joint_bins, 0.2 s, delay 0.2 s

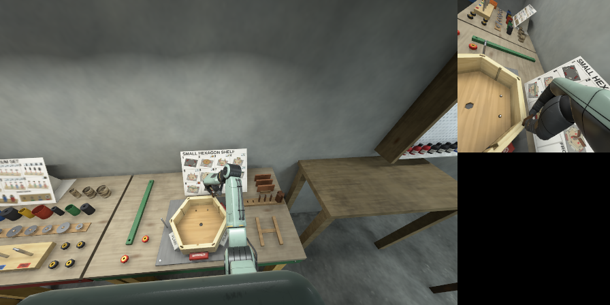R joints -90 26 85 28 -89 -49, -22 595 134, 2 -2 -100, -81 59 -3, 1, tips 21 41 148, 21 69 151, 8 54 76, -13 51 67. Torso joints 755. Base. Head 86 42. Camera 36 84 902, 5 74 -67, 100 -7 0

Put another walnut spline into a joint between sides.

128 128 126 128 130 127 0 126 117 131 127 139 132 128 128 128 128 128 128 128 128 128 128 128 128
